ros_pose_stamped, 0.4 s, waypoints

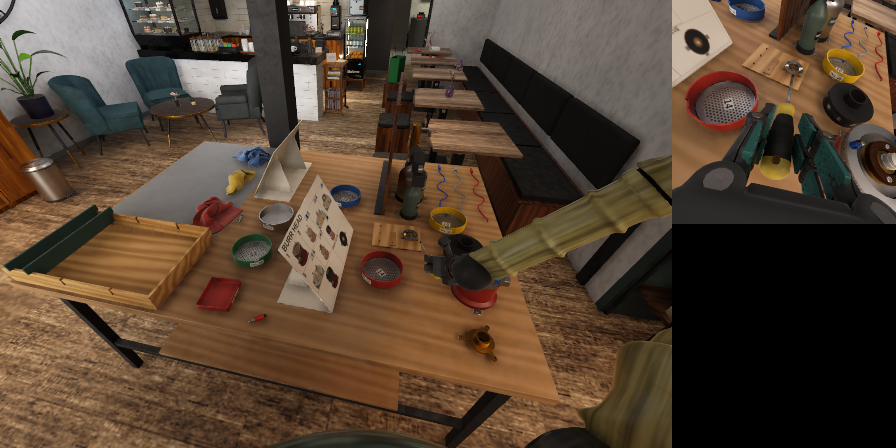R 617 -486 159, 71 -18 -68, -27 -96 -2, 32. Base. Head -16 40. Camera 132 -26 817, 74 -21 -64, -27 -96 0
pose: {position: {x: 0.6166, y: -0.4858, z: 0.1591}, orientation: {x: 0.909, y: -0.128, z: 0.394, w: 0.046}}
gripper: {position: 0.0324}
base: {forward: 0.0000, left: 0.0000, turn_left: 0.000}
head: {pan: -0.278, tilt: 0.698}

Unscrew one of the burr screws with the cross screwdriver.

pose: {position: {x: 0.6012, y: -0.5384, z: 0.2827}, orientation: {x: 0.972, y: -0.150, z: 0.178, w: 0.012}}
gripper: {position: 0.0003}
base: {forward: -0.0001, left: 0.0000, turn_left: -0.001}
head: {pan: -0.277, tilt: 0.697}
